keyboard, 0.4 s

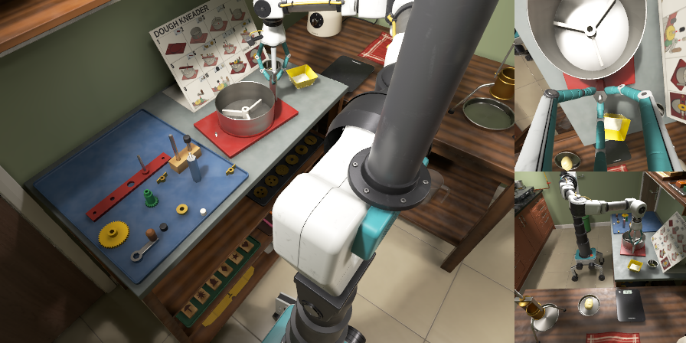R 22 726 996, 0 100 0, -1 0 100, 17, tips 0 -15 198, 13 8 199, -12 8 198. Base. Camera 1677, -4 78 63, 100 5 0

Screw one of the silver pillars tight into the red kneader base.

> w1 e50 x15 thumb 0 -7 4 index 8 5 5 middle -9 5 6
